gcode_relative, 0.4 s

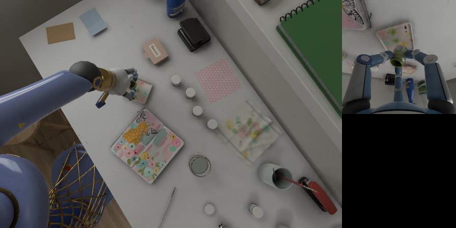R 566 -310 87, 24 -17 -95, 82 56 11, 32, tips 0 -25 145, 21 11 146, -21 11 146. Camera 405 -499 759, 12 3 -99, 20 -98 0

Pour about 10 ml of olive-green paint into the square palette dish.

G91 G1 X4.9 Y4.1 Z-7.6 A12.5 B-0.4 C-14.0 S16.9
M100 (thumb) 0.0 1.2 -0.2
M100 (index) -3.7 -2.8 -1.6
M100 (middle) 3.0 -1.5 -1.7
